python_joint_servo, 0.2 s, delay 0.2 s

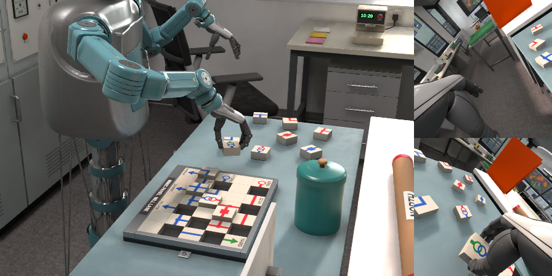R joints 84 59 -101 121 42 -56 65, 454 -217 88, 0 0 -100, 97 24 0, 44, tips 15 17 125, 20 76 125, 4 77 125. L joints -1 50 27 135 47 -100 30, 361 421 181, 0 0 -100, -97 -26 0, 96, tips 15 12 123, 21 -106 124, 4 -106 125. Torso joints 434. Base. Camera 579 -1830 789, -11 91 -39, 99 12 1
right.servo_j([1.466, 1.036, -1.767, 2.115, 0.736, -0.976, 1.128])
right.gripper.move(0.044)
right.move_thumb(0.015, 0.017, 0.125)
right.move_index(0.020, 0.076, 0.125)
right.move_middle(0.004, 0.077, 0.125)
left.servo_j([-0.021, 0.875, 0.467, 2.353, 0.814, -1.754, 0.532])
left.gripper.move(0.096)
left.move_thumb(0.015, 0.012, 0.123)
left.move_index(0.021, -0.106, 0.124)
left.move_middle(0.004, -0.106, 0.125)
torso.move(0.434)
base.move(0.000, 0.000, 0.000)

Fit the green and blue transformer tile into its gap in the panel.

right.servo_j([1.449, 1.153, -1.752, 2.135, 0.678, -1.099, 1.336])
right.gripper.move(0.029)
right.move_thumb(0.018, 0.051, 0.114)
right.move_index(0.020, 0.052, 0.120)
right.move_middle(0.004, 0.063, 0.122)
left.servo_j([-0.018, 0.878, 0.468, 2.353, 0.816, -1.756, 0.533])
torso.move(0.433)
